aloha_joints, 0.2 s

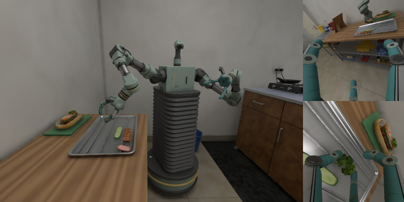R joints -33 124 0 106 -126 93 -5, 344 -626 97, -23 -61 -76, -95 -5 32, 57, tips 0 -37 146, 29 17 146, -33 21 146. L joints 43 38 -14 131 -109 82 -114, 421 71 255, 24 -93 -27, -95 -28 12, 142, tips 0 82 147, 71 -41 147, -71 -41 147. Torso joints 272. Base. Camera 1172 -647 389, -91 33 -24, 34 94 1
[0.746, 0.658, -0.243, 2.290, -1.907, 1.427, -1.982, 1.00, 0.000, 0.082, 0.147, 0.071, -0.041, 0.147, -0.071, -0.041, 0.147, -0.579, 2.172, -0.008, 1.845, -2.199, 1.629, -0.088, 0.40, 0.000, -0.037, 0.146, 0.029, 0.017, 0.146, -0.033, 0.021, 0.146, 0.272, 0.000, 0.000, 0.000]

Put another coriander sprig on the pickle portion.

[0.744, 0.658, -0.244, 2.292, -1.908, 1.426, -1.981, 1.00, 0.000, 0.082, 0.147, 0.071, -0.041, 0.147, -0.071, -0.041, 0.147, -0.402, 2.129, -0.152, 1.812, -2.217, 1.625, -0.216, 0.30, 0.000, -0.034, 0.145, 0.029, 0.017, 0.145, -0.030, 0.016, 0.145, 0.273, 0.000, 0.000, 0.000]
